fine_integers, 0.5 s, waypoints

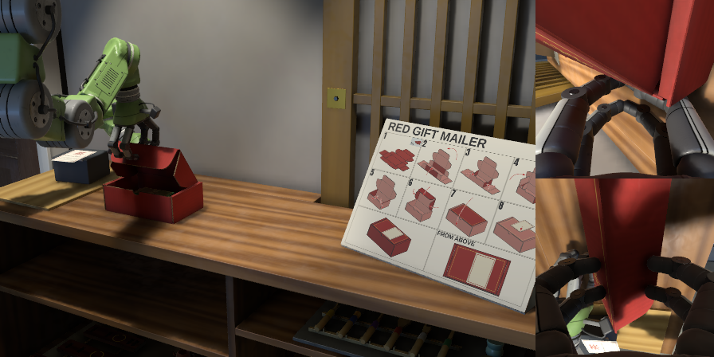R 501 -75 147, 14 0 -99, -99 -1 -14, 46, tips 18 -31 131, 18 30 130, -18 30 131, -18 -30 131. L 608 -51 52, -7 -76 -64, 0 64 -76, 0, tips 18 5 146, 18 -5 145, -18 -6 146, -18 4 145. Base. Camera -675 -1100 572, 83 46 -31, 48 -88 -2
50143,-7457,14746,-21583,21371,-1450,4577,1814,-3139,13087,1842,3038,13047,-1842,3046,13059,-1842,-3003,13085,60774,-5089,5199,-365,-27924,12984,0,1824,502,14571,1842,-501,14534,-1842,-582,14564,-1842,417,14538,0,0,0

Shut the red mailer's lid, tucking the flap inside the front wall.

49562,-7459,11012,-19216,19117,-5234,3689,1815,-2854,12968,1842,2398,12912,-1842,2519,12913,-1842,-2419,12887,60674,-4979,5241,-355,-27917,12984,0,1828,-1347,13488,1842,2091,12947,-1842,2111,12975,-1842,-2165,12950,-9,-15,-1
